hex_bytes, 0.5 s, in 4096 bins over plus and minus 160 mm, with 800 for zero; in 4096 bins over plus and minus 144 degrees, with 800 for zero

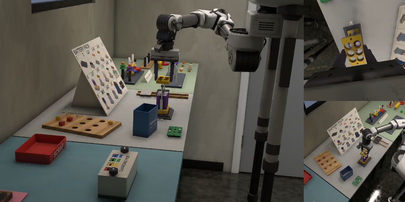R 65 390 1701, 0 100 -1, -99 0 13, 50. Base. Camera 548, 1 28 96, 100 -4 0

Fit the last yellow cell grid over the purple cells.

7FD80692D7FD7FB800A05800800800
